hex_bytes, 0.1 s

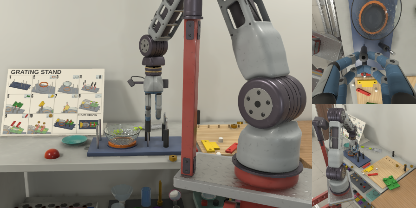R -9 309 1153, 0 100 -1, -5 1 100, 12, tips 19 -14 146, 18 14 146, -18 4 142, -18 -6 142. Base. Camera 1281, 0 22 97, 100 0 0

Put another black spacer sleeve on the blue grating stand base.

7FF800881800800800FFF800800800800800800800800800800800800800800800
